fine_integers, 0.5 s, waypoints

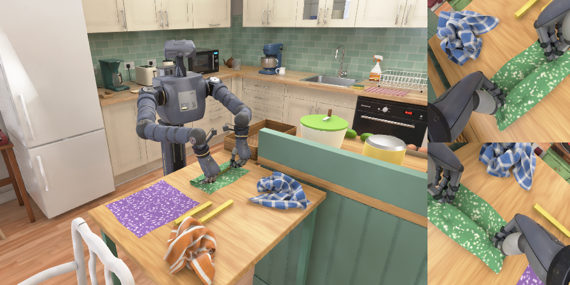R 641 -227 34, -48 3 -88, 84 32 -45, 0, tips 14 42 124, 22 48 125, 3 51 126, -13 47 122, -28 49 109. L 614 -59 33, -45 -18 -87, -89 4 45, 0, tips 17 -39 124, 23 -51 126, 6 -48 125, -12 -47 121, -28 -49 109. Base. Camera 1550 -850 679, -74 54 -40, 59 81 -2
64106,-22694,3409,-15795,-21815,3657,0,1371,4194,12366,2153,4841,12506,329,5067,12558,-1295,4684,12189,-2772,4873,10926,61405,-5938,3308,18819,-18850,-2699,0,1677,-3944,12366,2337,-5095,12593,598,-4794,12538,-1228,-4704,12140,-2802,-4908,10920,0,0,0

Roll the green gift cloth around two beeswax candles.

65086,-22555,2540,-16042,-22429,3105,0,1831,6840,11021,1872,3211,11697,443,4218,12140,-1295,4677,12189,-2772,4956,10921,62362,-5783,2411,19198,-19460,-2314,16,1891,-6484,11234,1901,-3245,11766,516,-3946,12075,-1205,-4683,12115,-2791,-4932,10918,0,0,0
